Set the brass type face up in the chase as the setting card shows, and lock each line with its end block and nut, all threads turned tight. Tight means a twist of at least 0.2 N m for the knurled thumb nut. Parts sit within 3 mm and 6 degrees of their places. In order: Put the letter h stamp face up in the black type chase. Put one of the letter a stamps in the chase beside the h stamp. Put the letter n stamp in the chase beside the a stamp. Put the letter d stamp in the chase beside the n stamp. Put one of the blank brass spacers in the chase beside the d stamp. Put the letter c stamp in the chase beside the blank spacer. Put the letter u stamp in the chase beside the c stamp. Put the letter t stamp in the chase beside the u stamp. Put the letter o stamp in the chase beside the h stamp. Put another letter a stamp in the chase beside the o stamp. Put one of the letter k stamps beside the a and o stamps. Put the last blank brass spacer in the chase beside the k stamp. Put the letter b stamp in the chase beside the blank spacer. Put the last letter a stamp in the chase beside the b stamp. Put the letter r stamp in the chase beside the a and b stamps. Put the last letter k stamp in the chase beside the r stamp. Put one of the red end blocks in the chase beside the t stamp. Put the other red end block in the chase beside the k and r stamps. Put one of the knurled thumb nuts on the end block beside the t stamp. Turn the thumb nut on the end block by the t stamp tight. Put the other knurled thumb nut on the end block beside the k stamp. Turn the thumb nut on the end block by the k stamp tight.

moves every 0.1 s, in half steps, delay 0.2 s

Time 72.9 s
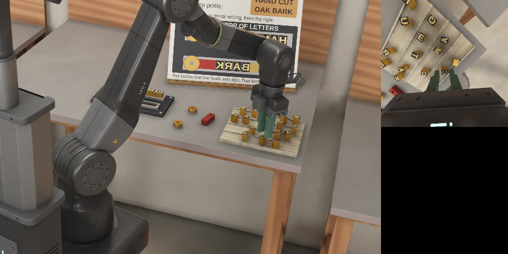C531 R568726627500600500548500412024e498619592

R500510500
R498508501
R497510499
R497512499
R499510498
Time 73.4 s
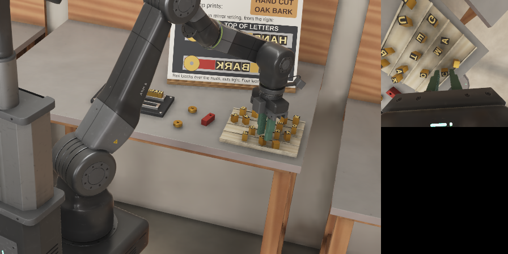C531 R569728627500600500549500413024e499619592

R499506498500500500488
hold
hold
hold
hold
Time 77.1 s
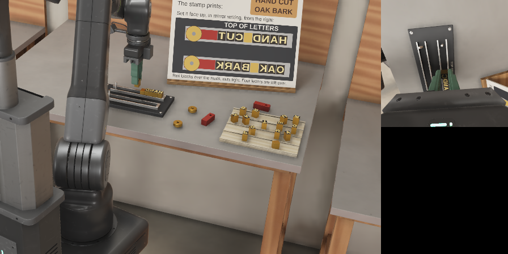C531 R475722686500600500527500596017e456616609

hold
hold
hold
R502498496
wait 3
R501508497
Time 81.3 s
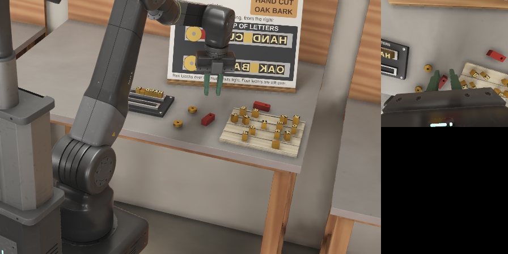C531 R536721670500600500600500504024e481619607

R623504469499572498500
R622504467500572500500
R617504468500570500500
R609506470499570498500
R589508476501562497500
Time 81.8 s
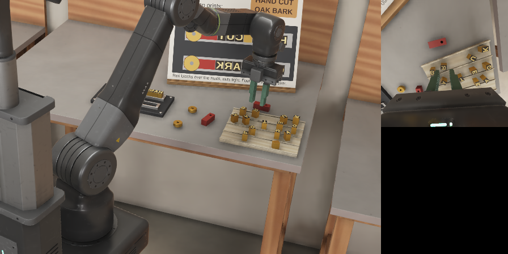C531 R569722662499600500581501442024e499628609

R562510482501546497500
R534510490500528500500
R512510497
R502508499
R496506498
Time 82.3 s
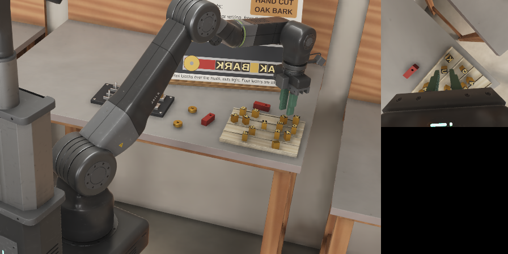C531 R588724658499600500549500413024e512638611

hold
hold
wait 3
R496498500
R494498502
hold
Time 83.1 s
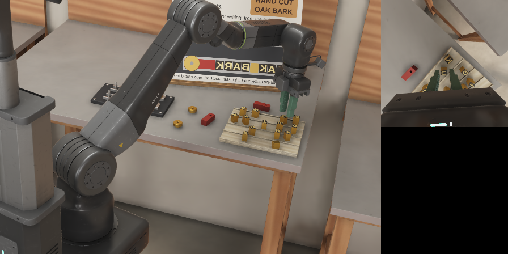C531 R588726657499600500550500413024e513638611

hold
hold
R497506499
R497516499502498499500
R497518499
R497514499500498500500
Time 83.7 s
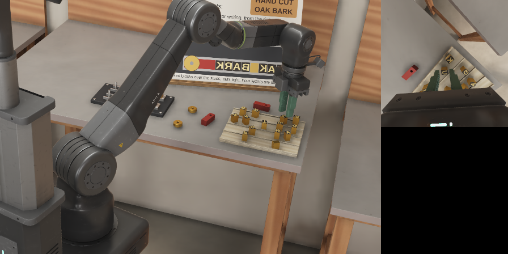C531 R587726658500600500550500413024e513638611

R497510499
R497506499499500498488
hold
R497498499500500500500
hold
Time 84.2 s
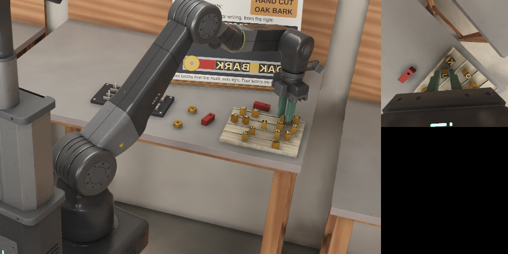C531 R587730658500600500551500414024e513639612

R499496498
R499486498
R497474499500500500493
R497464499500500500504
R496458500500498500500
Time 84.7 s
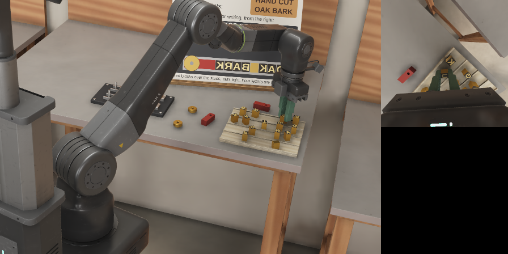C531 R587729658500600500551500414017e513639612

R482464505500488500500
R459474510500474500500
R428482518500454500500
R401484523500438500500
R382486528500430500500
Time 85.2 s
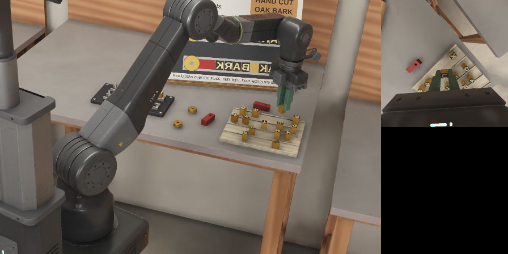C531 R583721659500600500559500419017e509635610

R373486531500428500500
R368488532500428500500
R368490532500430500500
R370492531500430500500
R371494533501430502500
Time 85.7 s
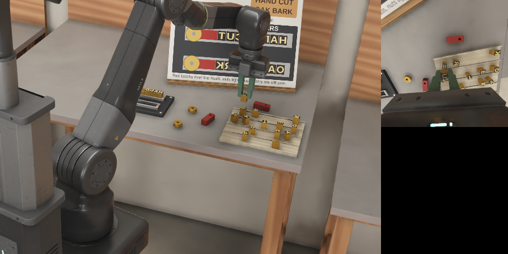C531 R553718666500600500595500469017e490623608

R371496533501430502500
R370498531500428500500
R370498531500428500500
R373500531500430500500
R373502531499430503500
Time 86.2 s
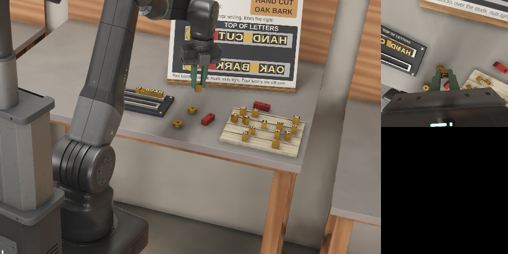C531 R518717675501600500594499534017e473616606

R372504530499430503500
R381504529501430502500
R393506526500432500500
R419510518500446500500
R448514512501464502500
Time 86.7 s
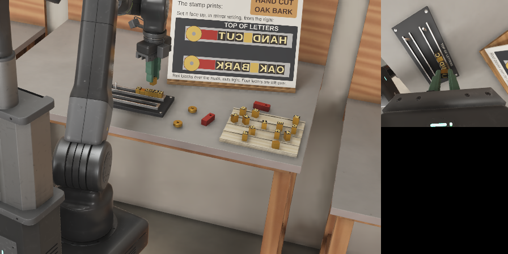C531 R485718683500600500554500584017e459615606

R476514503501482502500
R493514500
R501510497
hold
R501500497
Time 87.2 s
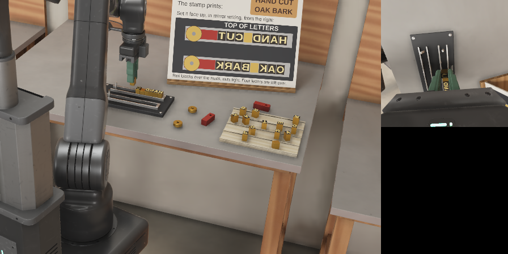C531 R472722686500600500526500596017e454616609

hold
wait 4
R504498495
hold
hold
hold
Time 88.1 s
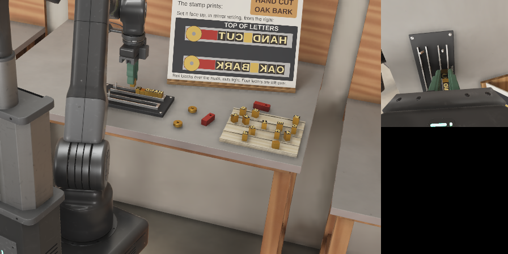C531 R472723686500600500527500596017e455616609

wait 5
R502506499
R502516499
R501520497
R501516497
R501514497
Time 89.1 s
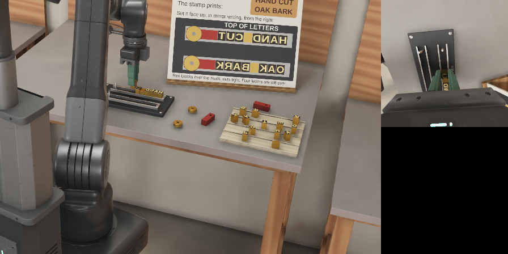C531 R473725686500600500527500596017e455617610

R501514497
R502512496
R505506497
hold
R501498497
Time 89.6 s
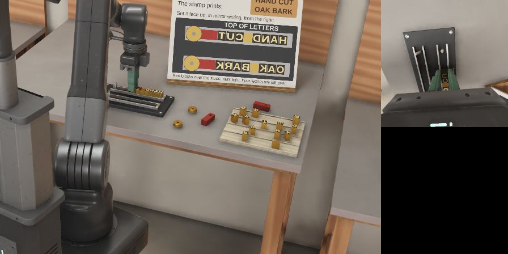C531 R473729686500600500527500596017e455618612

hold
hold
R501498497500500500510
R501498497500500500507
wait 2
R499494498
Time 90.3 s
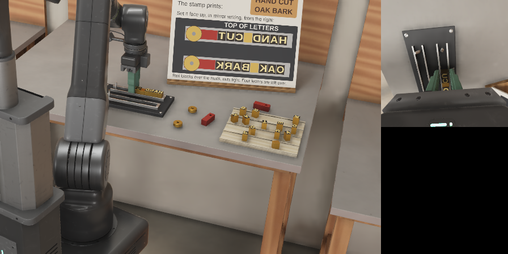C531 R473729686500600500527500596027e455618612

R499488498
R501480497
R501474497
R508474495500508500500
R520480490500520500500
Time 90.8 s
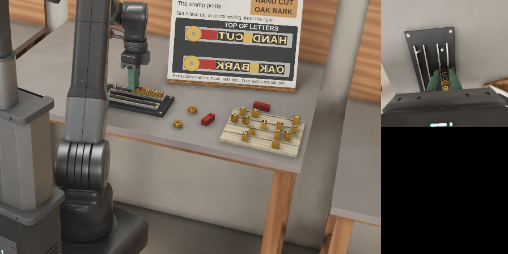C531 R473727686500600500527500596024e455617611

R541486483500540500500
R564488473500562500500
R582490464500576500500
R593492460502582499500
R599492458502582499500
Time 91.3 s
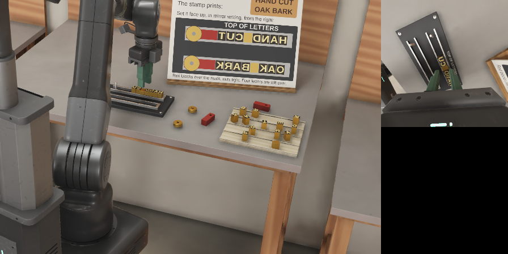C531 R484722682500600500559500581024e458616607

R599492458500582500500
R599494458500580500500
R597496459500580500500
R597496459499580498500
R597498459499582498500
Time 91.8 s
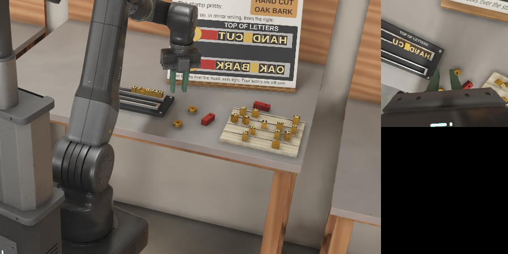C531 R510721672500600500598500518024e468614603

R599498458500582500500
R599500458500580500500
R597502459500580500500
R596502460499582498500
R597502459499582498500
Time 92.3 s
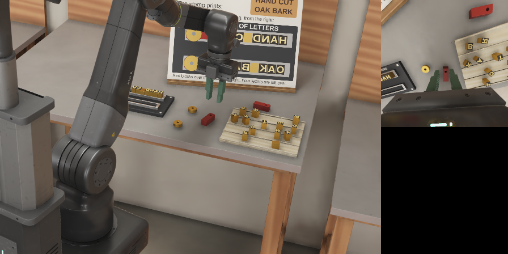C531 R537721661499600500584501446024e480616602

R597504459499580498500
R594504461500580500500
R586504464502580499500
R570508469501570497500
R548508479499552498500
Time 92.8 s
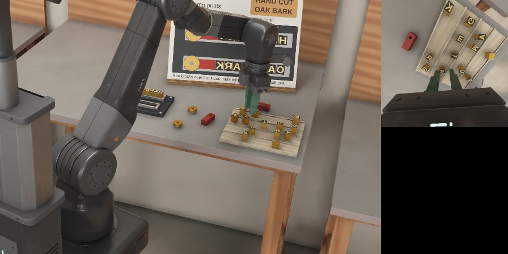C531 R563722651499600500524500403024e494622602

R526510488500532500500
R510510494
R501510497
R497506499
hold
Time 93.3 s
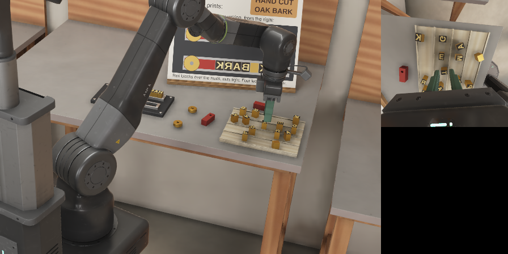C531 R572725647500600500490500400024e502626602

hold
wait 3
R495498503
hold
hold
hold
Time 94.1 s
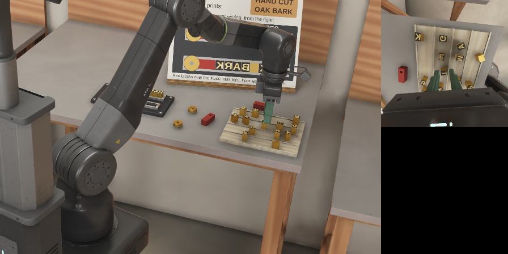C531 R572726647500600500491500400024e502626603

R497508499500502500500
R497516499
R497520499
R497516499
R497510499
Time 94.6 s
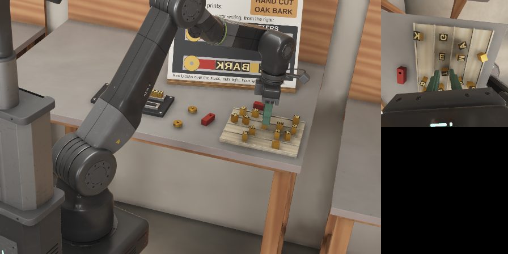C531 R572728648500600500490500400024e502626603

R497504499500500500488
hold
R499500498
hold
hold
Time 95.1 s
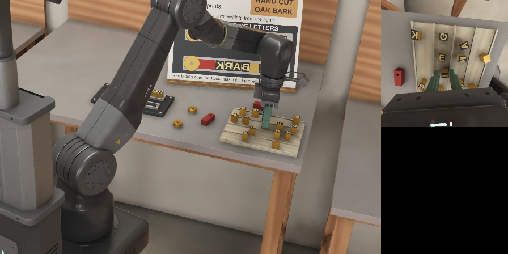C531 R572730648500600500490500400024e503627604

hold
R497498499500500500493
R497488499500500500504
R497474499
R499462498
R496458500499498498500
R484464505499486498500
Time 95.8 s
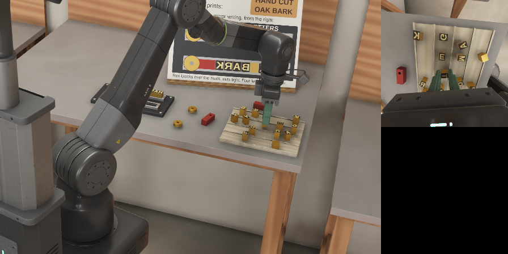C531 R572727648500600500490500400017e502627603

R467476512500470500500
R444484519500448500500
R421484529500430500500
R406486534500420500500
R399488539501418502500
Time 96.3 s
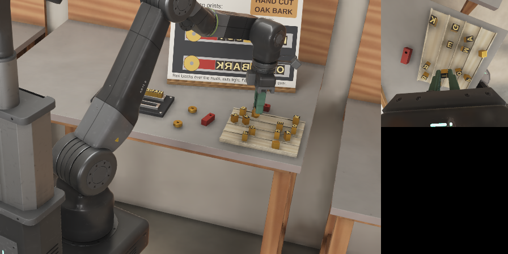C531 R563720651500600500519500402017e496622602

R394490539501418502500
R394490539500420500500
R396492538500420500500
R397494540500418500500
R397496540500418500500
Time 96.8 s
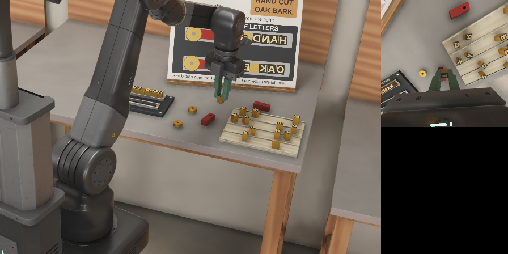C531 R536718661500600500581500441017e482616601

R396494538501420502500
R396496538499420503500
R397498540500418500500
R397500540500418500500
R396502538501420502500
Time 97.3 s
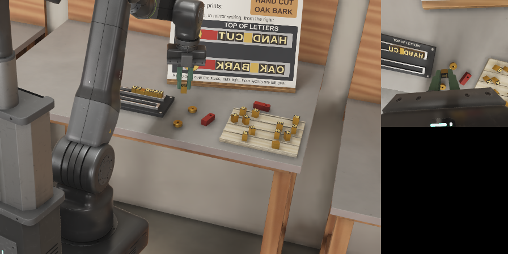C531 R509717672500600500599500513017e469614601

R398504537501420502500
R399504539500418500500
R404504535500418500500
R413506532501422502500
R436510522501440502500
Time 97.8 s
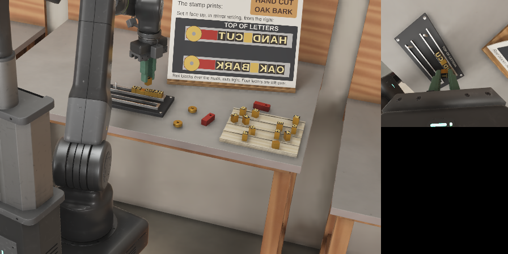C531 R481718683501600500563500578017e459614605

R459512514501460502500
R482512505500478500500
R496512500
R501510497
R501506497
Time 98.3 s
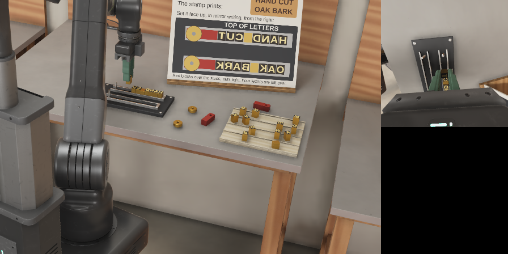C531 R469721687500600500526500596017e453616609

hold
hold
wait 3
R504498495
hold
hold
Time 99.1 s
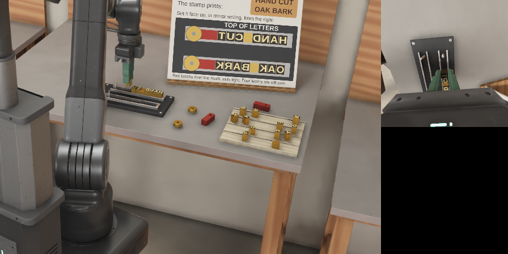C531 R469723687500600500527500596017e453616609

hold
R501506497
R501516497
R501520497
R502516499
R502514499
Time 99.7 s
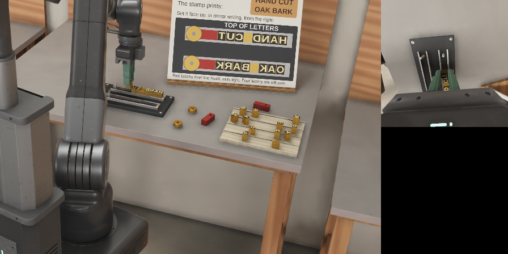C531 R469725687500600500527500596017e453617610

R501514497
R502512496
R505506497
hold
hold
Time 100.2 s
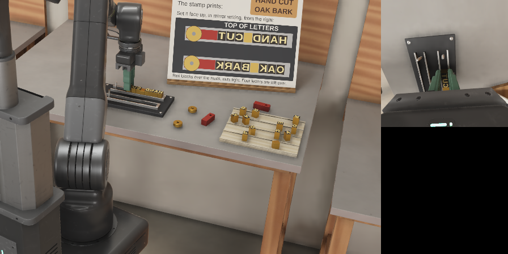C531 R469729687500600500527500596017e453618612

R501500497
hold
R501500497500500500510
R501500497500500500507
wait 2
R501498497
R501490497
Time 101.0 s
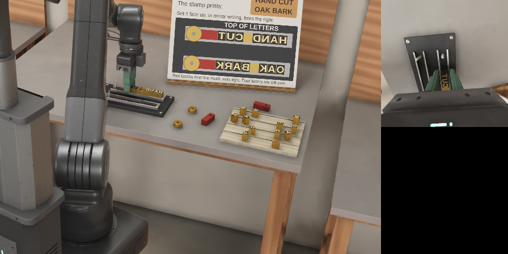C531 R470730687500600500527500596027e454618612

R501480497
R499474498
R502474496501502502500
R513478491500514500500
R531482482500530500500
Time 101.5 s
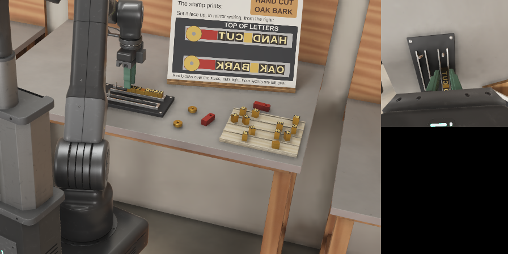C531 R470726687500600500527500596024e454617611

R554486470500552500500
R576490456500570500500
R591492446500578500500
R599490444502580499500
R601492443500582500500
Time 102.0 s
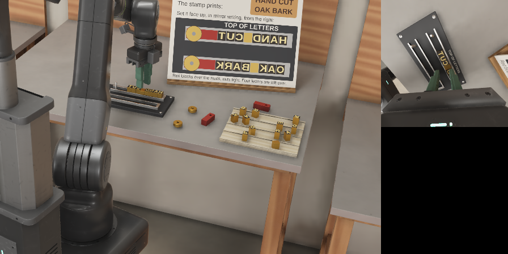C531 R483722680500600500565500576024e458615606

R601494443500582500500
R601496443499580498500
R601496443499580498500
R599498444500580500500
R600500445500580500500
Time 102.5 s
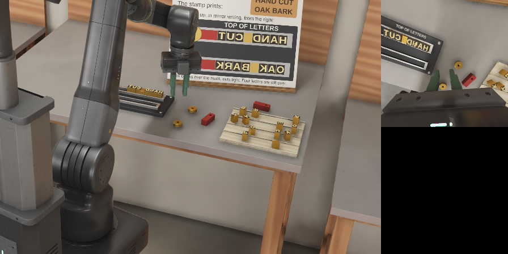C531 R510721665500600500599500511024e468613599

R602500444499580498500
R601502443499580498500
R599502444499580498500
R598504445500580500500
R593506448500580500500
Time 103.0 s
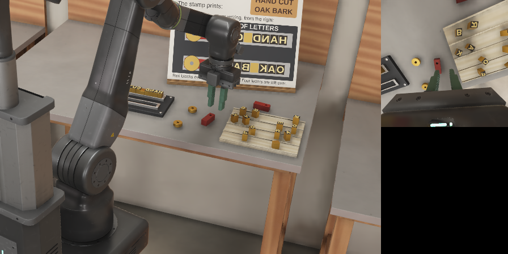C531 R538721651500600500581500441024e479614596

R583506452499576498500
R562508463499560498500
R540510477499540498500
R519510488499520498500
R504510495
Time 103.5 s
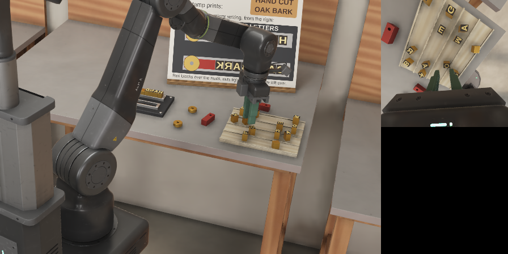C531 R559723639499600500528500404024e492617595

R497508499502502499500
hold
hold
hold
hold
